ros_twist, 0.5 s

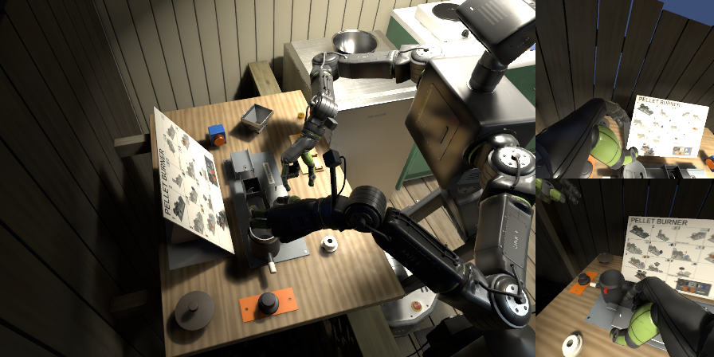R 476 39 162, -7 58 -81, 99 11 -1, 35, tips 15 12 125, 15 81 125, 6 44 74, -10 40 66, -21 39 59. L 590 227 339, 28 -71 -64, -93 -37 0, 46, tips 15 -16 124, 23 -77 126, 6 -78 125, -10 -40 66, -22 -39 60. Base. Camera 651 668 970, -8 -63 -77, -99 14 0

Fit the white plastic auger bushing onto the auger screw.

right_twist: {linear: {x: -0.113, y: 0.124, z: -0.105}, angular: {x: 0.51, y: 0.06, z: 0.01}}
right_gripper: {position: 0.037}
right_thumb: {thumb_x: 0.000, thumb_y: 0.000, thumb_z: 0.000}
right_index: {index_x: 0.000, index_y: 0.000, index_z: 0.000}
right_middle: {middle_x: 0.000, middle_y: 0.000, middle_z: 0.000}
right_ring: {ring_x: 0.000, ring_y: 0.000, ring_z: 0.000}
right_little: {little_x: 0.000, little_y: 0.000, little_z: 0.000}
left_twist: {linear: {x: 0.000, y: 0.001, z: 0.000}, angular: {x: 0.00, y: 0.00, z: 0.00}}
left_gripper: {position: 0.046}
left_thumb: {thumb_x: 0.000, thumb_y: 0.000, thumb_z: 0.000}
left_index: {index_x: 0.000, index_y: 0.000, index_z: 0.000}
left_middle: {middle_x: 0.000, middle_y: 0.000, middle_z: 0.000}
left_ring: {ring_x: 0.000, ring_y: 0.000, ring_z: 0.000}
left_little: {little_x: 0.000, little_y: 0.000, little_z: 0.000}
cmd_vel: {linear: {x: 0.000, y: 0.000}, angular: {z: 0.000}}
